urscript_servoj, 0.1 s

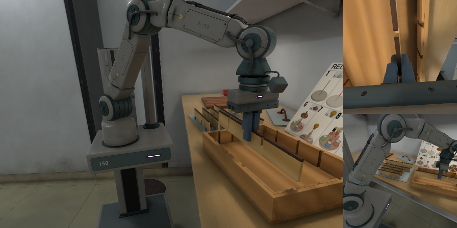R joints -38 31 2 84 0 67 39, 484 361 113, -3 0 -100, 2 -100 -1, 5. Torso joints 408. Base. Camera 900 85 313, -95 17 -27, 20 98 -6
servoj([-0.6716, 0.5367, 0.0362, 1.4583, 0.0063, 1.1676, 0.6774])
rq_move(243)
set_torso([0.408])
set_base([0.000, 0.000, 0.0000])

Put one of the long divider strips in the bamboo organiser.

servoj([-0.6729, 0.5406, 0.0373, 1.4766, 0.0074, 1.1497, 0.6786])
rq_move(255)
set_base([0.000, 0.000, -0.0002])
